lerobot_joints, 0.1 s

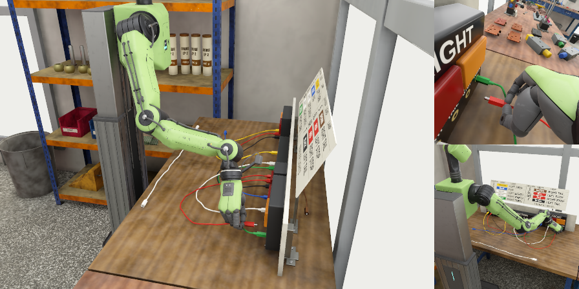R joints 18 37 63 -71 98, 501 -569 35, 29 0 -96, -18 -98 -5, 0, tips 17 38 106, 19 54 108, 7 45 63, -10 43 55. Torso joints 773. Base. Camera 559 -1388 697, -14 89 -44, 99 16 0
{"j1.pos": 18.0, "j2.pos": 36.6, "j3.pos": 63.4, "j4.pos": -70.7, "j5.pos": 97.8, "grip.pos": 0, "thumb_x.pos": 17.2, "thumb_y.pos": 38.2, "thumb_z.pos": 106.5, "index_x.pos": 19.5, "index_y.pos": 54.0, "index_z.pos": 107.8, "middle_x.pos": 6.8, "middle_y.pos": 45.0, "middle_z.pos": 62.9, "ring_x.pos": -10.0, "ring_y.pos": 43.3, "ring_z.pos": 55.2, "t1.pos": 772.9, "forward.pos": 0.0, "left.pos": 0.0, "turn_left.pos": 0.0}

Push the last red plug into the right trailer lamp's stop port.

{"j1.pos": 22.5, "j2.pos": 35.8, "j3.pos": 57.8, "j4.pos": -70.5, "j5.pos": 95.1, "grip.pos": 0, "thumb_x.pos": 18.7, "thumb_y.pos": 44.2, "thumb_z.pos": 103.4, "index_x.pos": 20.2, "index_y.pos": 48.0, "index_z.pos": 104.7, "middle_x.pos": 6.8, "middle_y.pos": 45.0, "middle_z.pos": 62.8, "ring_x.pos": -10.8, "ring_y.pos": 42.8, "ring_z.pos": 55.7, "t1.pos": 772.9, "forward.pos": 0.0, "left.pos": 0.0, "turn_left.pos": 0.0}
